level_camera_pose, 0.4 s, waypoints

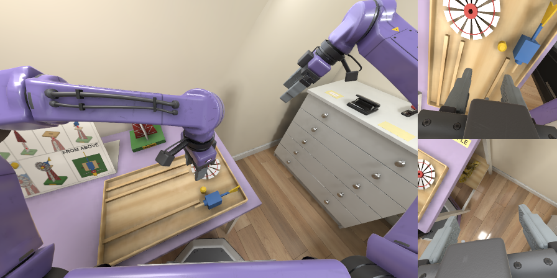R 274 249 451, -39 90 19, 44 0 90, 94. L -41 367 212, -14 99 -1, 53 7 -84, 47. Base. Camera 515, 0 74 67, 100 0 0
R568562363461590519544500590094 L490592303486599499553507416047 B500500500

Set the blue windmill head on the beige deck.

L503602290500600500538500408047
